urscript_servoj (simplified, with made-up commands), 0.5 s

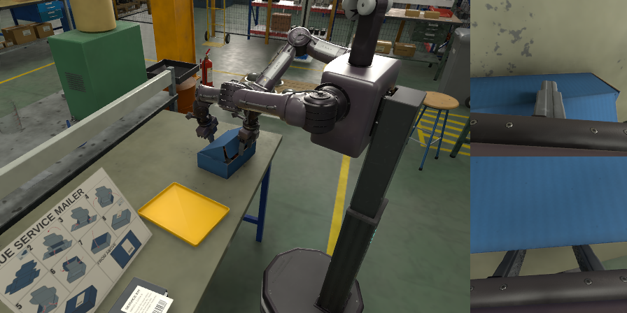R joints 104 0 -127 94 -52 3 -1, 453 23 951, 14 1 -99, 7 -100 0, 65. L joints 85 5 -118 40 -54 32 -40, 630 49 934, -3 -31 -95, 8 -95 31, 0. Torso joints 840. Base. Camera -204 1014 1742, 48 -66 -58, -80 -60 3
right: servoj([1.8082, 0.0016, -2.2128, 1.6401, -0.9151, 0.0552, -0.0159])
right: rq_move(103)
left: servoj([1.4865, 0.0879, -2.0681, 0.7012, -0.9452, 0.5669, -0.7003])
left: rq_move(255)
set_torso([0.840])
set_base([0.000, 0.000, 0.0000])

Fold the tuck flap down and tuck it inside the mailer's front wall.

right: servoj([1.8036, -0.0022, -2.2165, 1.6327, -0.9142, 0.0542, -0.0172])
left: servoj([1.5779, 0.2208, -1.9881, 0.9309, -1.0142, 0.4922, -0.6652])
left: rq_move(249)
set_base([0.000, 0.000, 0.0005])
